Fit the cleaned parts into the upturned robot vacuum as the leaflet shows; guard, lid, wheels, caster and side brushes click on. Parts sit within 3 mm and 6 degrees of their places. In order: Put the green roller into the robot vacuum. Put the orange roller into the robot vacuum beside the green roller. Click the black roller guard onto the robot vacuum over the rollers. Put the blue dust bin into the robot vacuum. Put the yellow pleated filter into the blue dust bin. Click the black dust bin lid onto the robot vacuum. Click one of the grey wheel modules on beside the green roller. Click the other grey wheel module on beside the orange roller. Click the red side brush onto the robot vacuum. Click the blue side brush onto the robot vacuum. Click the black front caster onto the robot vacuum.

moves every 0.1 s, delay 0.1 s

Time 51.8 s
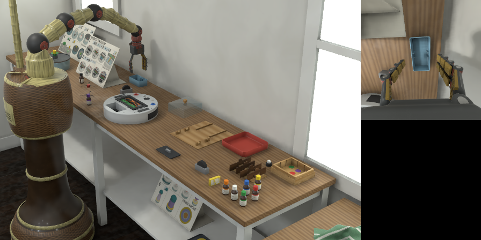C524 R424816999500600500580500560094e364696999

R499502498500499500500
R499508498
R500516498
R500522498
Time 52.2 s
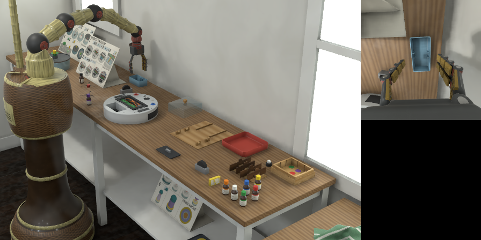C524 R424820999500600499579500561094e364700999

R499523497
R499519498
R499511498
R499506498
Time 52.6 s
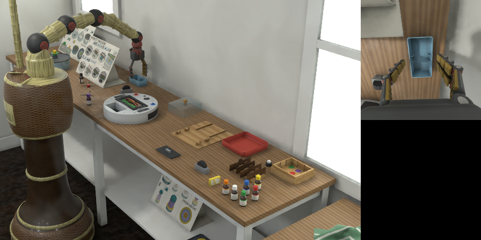C524 R424829999500600499579501561094e365706999

hold
R499498498501500500500
hold
R499498498
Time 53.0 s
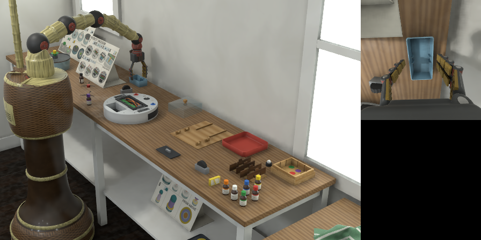C524 R424830999500600500579500561094e365706999

R499498498500500500466
hold
hold
R499498498
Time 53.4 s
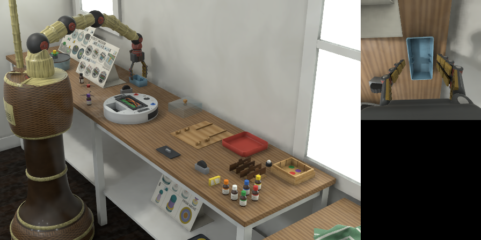C524 R424830999500600500579500561094e365707999

hold
hold
hold
hold
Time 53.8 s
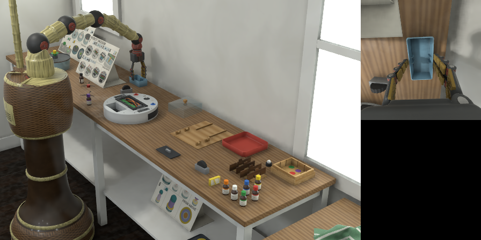C524 R424830999500600500579500561071e365707999

hold
hold
hold
hold
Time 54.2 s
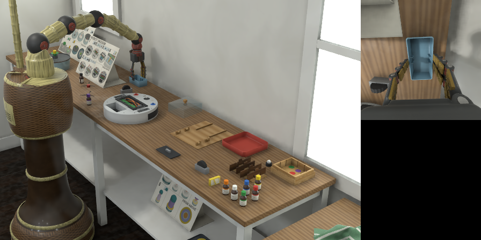C524 R424830999500600500579500561071e365707999

R499494498
R499488498
R499479499
R499473498
R499467498
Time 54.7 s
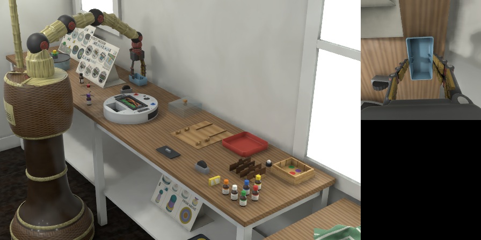C524 R424823999500600500579500561071e364701999

R499465497
R499466494
R498469487500499500500
R495474475500498500500
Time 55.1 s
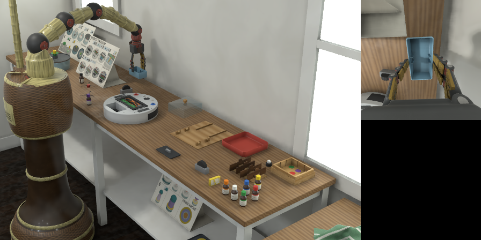C524 R424811999500600500579500561071e363689999

R493478464500498500500
R492483454499498501500
R491486448499497501500
R491489445499497501500
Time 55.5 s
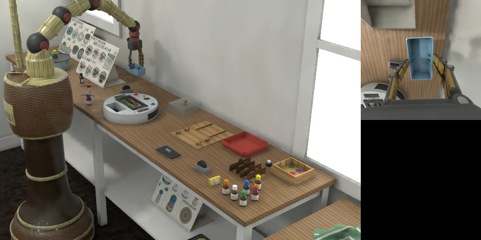C524 R421803999501600501577499564071e361671999

R491490445499497500500
R490491445499497500500
R490491445
R490492445499498501500
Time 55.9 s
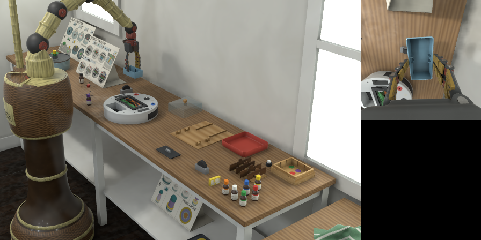C524 R418799999501600501574499567071e359658999

R490493445
R491495445
R491496444499499500500
R490497444
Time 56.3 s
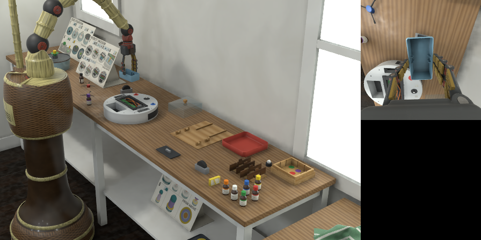C524 R414797999500600501573499568071e357649999

R490498444
R491500444
R491501445
R491502445499501500500
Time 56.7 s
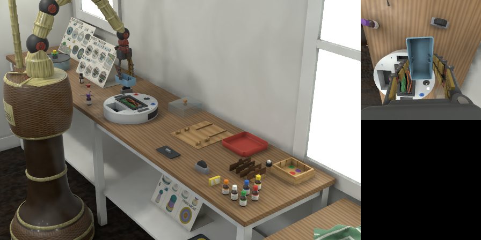C524 R410798999500600501573499569071e355643999

R491503444499502500500
R490505444499503501500
R490505445499503500500
R490506445499503500500
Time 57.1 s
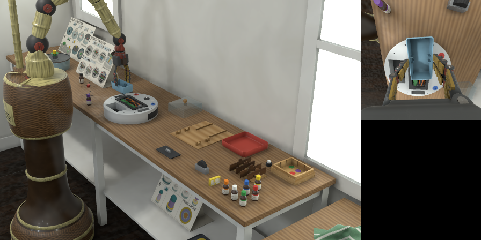C524 R406800999500600501575499567071e355640999

R491507446499503500500
R491508448499504500500
R491510451499504500500
R493511461499503500500
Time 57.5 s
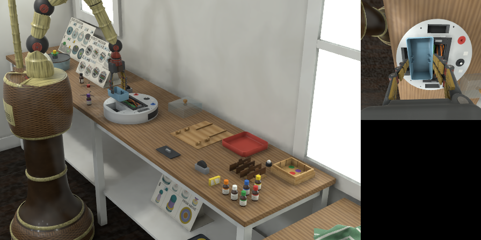C524 R402804999500600501578499563071e357640999

R494511473498503500500
R497509486
R499506495
R500503500
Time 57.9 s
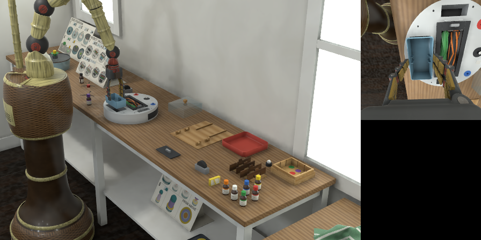C524 R401808999500600500580500560071e359643999

hold
R498498500
hold
hold
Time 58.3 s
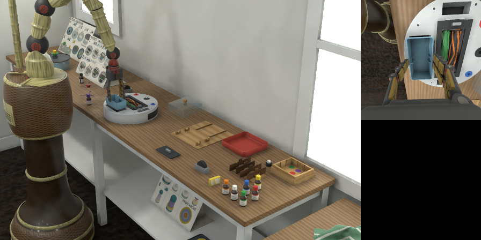C524 R401809999500600500580500560071e360643999

hold
R499499501
R499499502
hold
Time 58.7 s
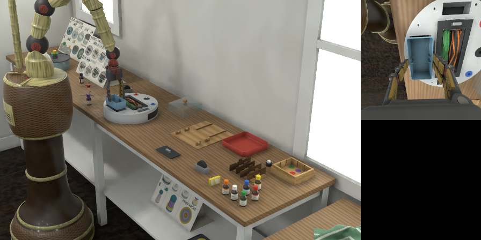C524 R401809999500600500580500560071e360643999

hold
hold
R499500501501500501500
R499502502
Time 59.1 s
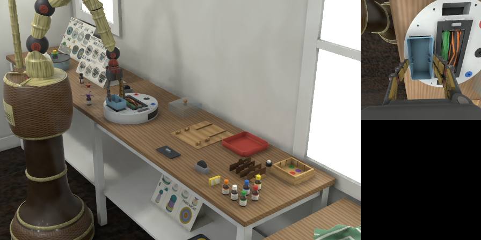C524 R401809999500600500580500560071e360644999

R499503501500500501500
R499503500
R499503500
R499502499
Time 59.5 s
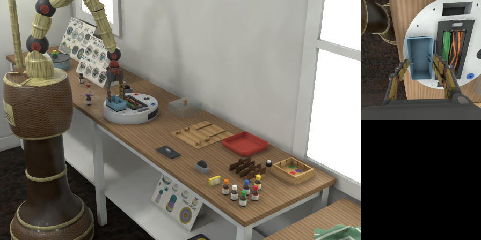C524 R401812999498600500580501560071e362645999

R499502499
R498501500
R498500501
hold
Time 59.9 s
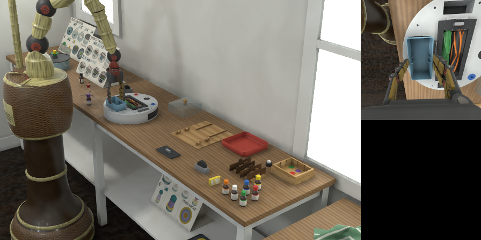C524 R401813999499600500580501560071e363646999

hold
hold
R499502500
R499506500
R498509500
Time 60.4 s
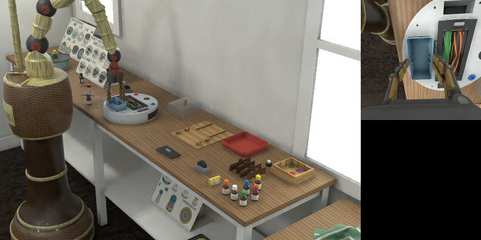C524 R401815999498600500580501560071e364648999

R498510500
R499510500
R499510500
R499508500
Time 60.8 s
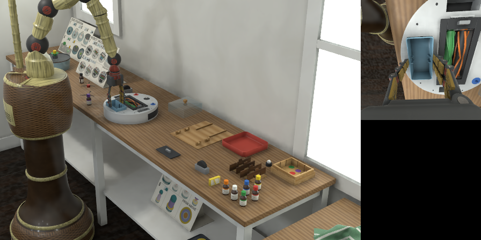C524 R401820999498600500580501560071e367651999

R499505500
hold
hold
hold
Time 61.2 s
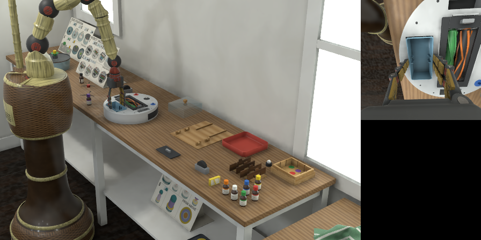C524 R401821999499600500580501560071e368653999

R498499500500500500510
R498499500500500500507
hold
hold
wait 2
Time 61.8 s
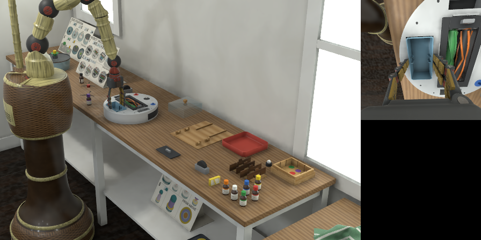C524 R401821999499600500580501560077e368653999

hold
hold
R499496501
R499493501
R499489500
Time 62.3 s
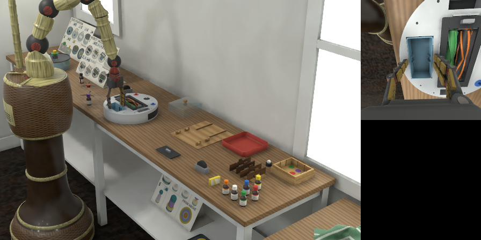C524 R401821999499600500580501560078e368652999

R499485500
R499481500
R499481500
R499485500
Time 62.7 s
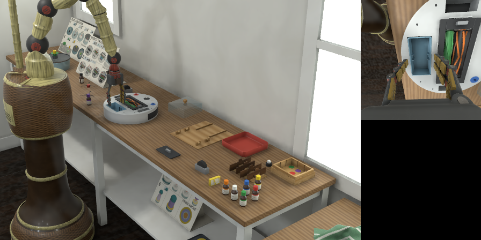C524 R401815999499600500580501560078e363647999

R498490500
hold
R500497501
hold
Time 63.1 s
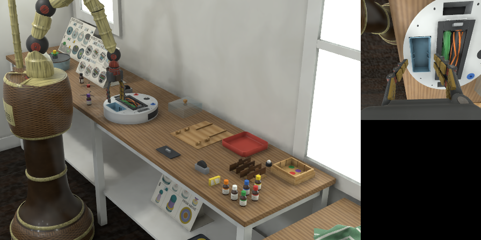C524 R401812999499600500580501560078e362645999

R499498500
hold
hold
R498498500
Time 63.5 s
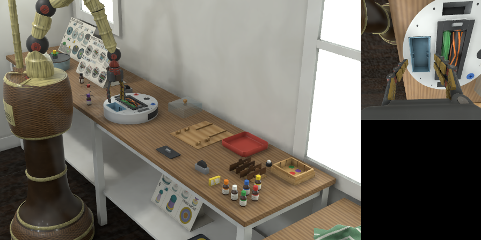C524 R401811999499600500580501560078e362645999

hold
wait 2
B499498500
B498494500
B498489500
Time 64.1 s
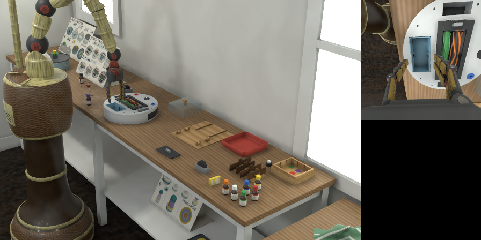C524 R401811999499600500580501560078e362645999

R499499498 B497484500
B495479500
B494474500
B493470500
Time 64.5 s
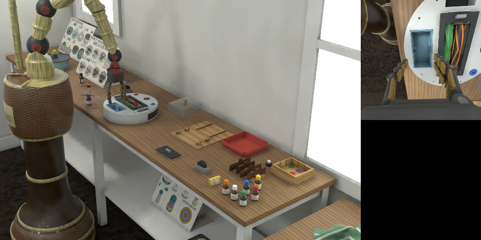C524 R404811999499600500580501560078e365645999

B492467500
B491463500
B490459500
B490455500
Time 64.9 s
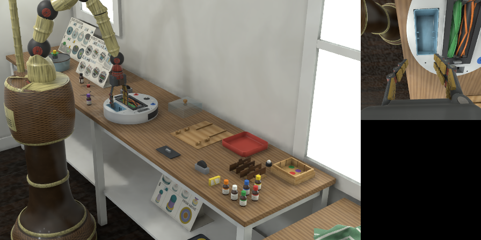C524 R409811991499600500580501560078e371645984

B489452500
B488450500
B488448500
B488446500
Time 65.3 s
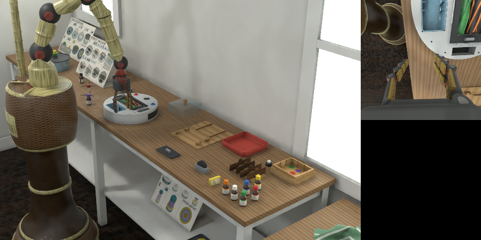C524 R417811971499600500580501560078e378645963

B487444500
B486443500
B486443500
B486442500
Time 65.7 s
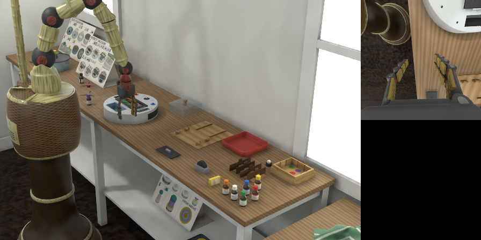C524 R425811947499600500580501560078e387645940

B487442500
B487443500
B487443499
B487444500
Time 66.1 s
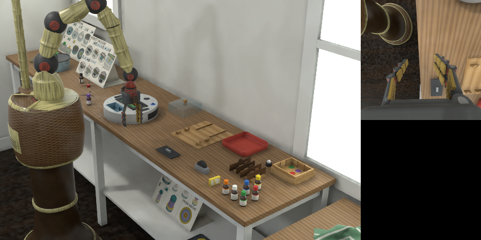C524 R434811923498600500580501560078e396645916

B487447500
R498498500 B488449500
B489451500
B489453500
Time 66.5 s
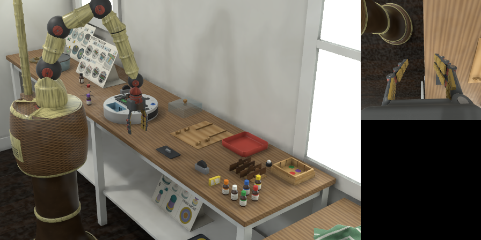C524 R442811901499600500580501560078e404645895

B489457500
B491460500
B492464500
B492468500
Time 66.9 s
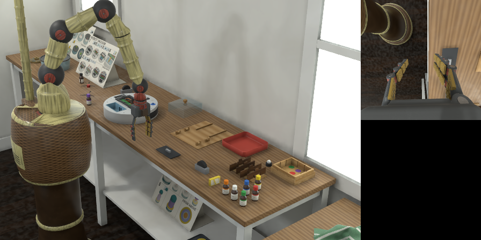C524 R449811884499600500580501560078e410645878

B493472500
B495476500
B496481500
B496485500
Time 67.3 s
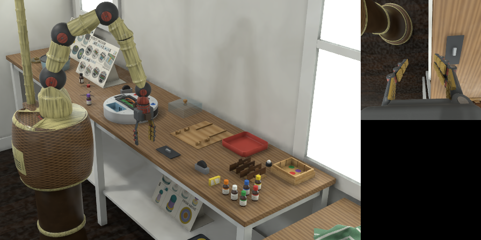C524 R453811873499600500580501560078e414645868

B497490500
B499495500
hold
hold
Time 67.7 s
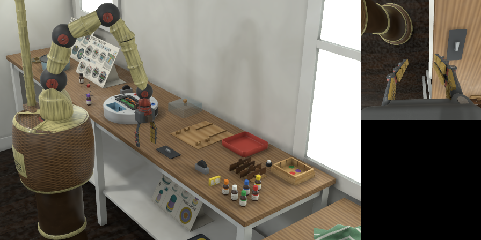C524 R454811869499600500580501560078e415645865

hold
hold
hold
R502498498501502500500
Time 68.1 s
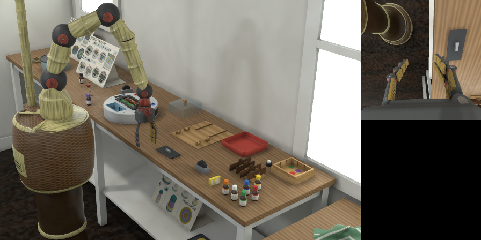C524 R454811869499600500580501560078e415645865

R506497496502505501460
R512495492504509502460
R518494488506512503460
R523494485507514504500
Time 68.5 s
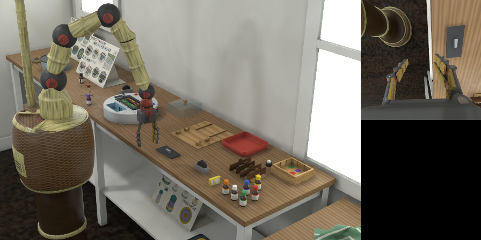C524 R460810866496600506587500550078e417646860

R525494483508516504500
R527494483508517503500
R527493483508517502465
R526494483509517501500
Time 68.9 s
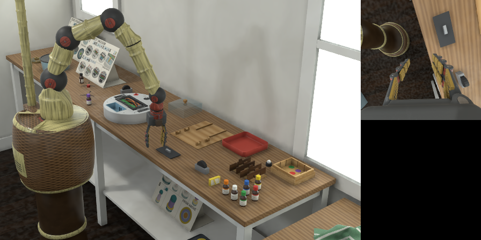C524 R470808860493598518595501530059e422650851

R527495483509516501500
R528495483509516500500
R528496483509517500500
R528497482510517499500
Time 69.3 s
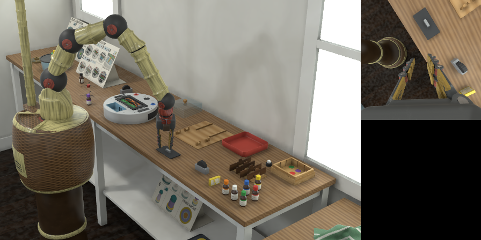C524 R484807852498594534600501503037e426656841

R528498482510517498500
R528499482509517498500
R528499483509516498500
R529500483509516497500
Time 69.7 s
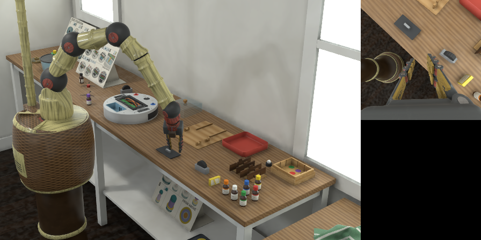C524 R498807844509588546598501478037e430662832

R529502482509517496500
R530504482509517495500
R529504482509517495500
R529505482509517494500
